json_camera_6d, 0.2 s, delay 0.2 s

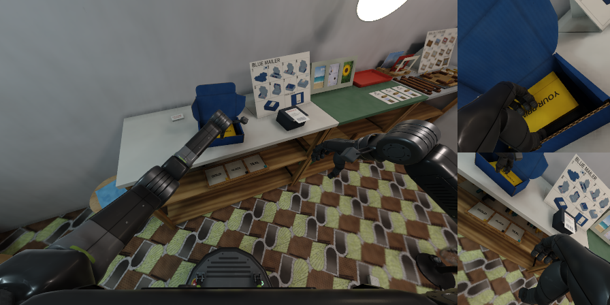R 318 46 514, 2 70 72, -26 -69 68, 60, tips 15 9 125, 21 84 125, 4 84 125, -13 85 121, -28 87 109. L -42 -95 787, -2 55 84, 18 83 -53, 42, tips 16 -19 123, 21 -75 125, 4 -79 125, -13 -75 122, -27 -77 109. Base. Head 0 48. Camera 1394, 0 -65 -76
{"right": {"position": [0.318, 0.046, 0.514], "rotation": [-0.964, 0.203, -0.169, -0.263, -0.689, 0.675], "gripper": 0.060, "thumb": [0.015, 0.009, 0.125], "index": [0.021, 0.084, 0.125], "middle": [0.004, 0.084, 0.125], "ring": [-0.013, 0.085, 0.121], "little": [-0.028, 0.087, 0.109]}, "left": {"position": [-0.042, -0.095, 0.787], "rotation": [0.983, -0.143, 0.120, 0.185, 0.825, -0.534], "gripper": 0.042, "thumb": [0.016, -0.019, 0.123], "index": [0.021, -0.075, 0.125], "middle": [0.004, -0.079, 0.125], "ring": [-0.013, -0.075, 0.122], "little": [-0.027, -0.077, 0.109]}, "base": [0.000, 0.000, 0.000], "head": [-0.002, 0.836]}

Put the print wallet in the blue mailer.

{"right": {"position": [0.318, 0.046, 0.514], "rotation": [-0.965, 0.203, -0.169, -0.263, -0.689, 0.675], "gripper": 0.060, "thumb": [0.015, 0.010, 0.125], "index": [0.021, 0.085, 0.125], "middle": [0.004, 0.085, 0.125], "ring": [-0.013, 0.085, 0.121], "little": [-0.028, 0.087, 0.109]}, "left": {"position": [-0.041, -0.091, 0.787], "rotation": [0.982, -0.142, 0.121, 0.185, 0.822, -0.539], "gripper": 0.018, "thumb": [0.017, -0.038, 0.121], "index": [0.021, -0.067, 0.124], "middle": [0.004, -0.074, 0.124], "ring": [-0.013, -0.074, 0.122], "little": [-0.028, -0.075, 0.110]}, "base": [0.000, 0.000, 0.000], "head": [-0.001, 0.837]}
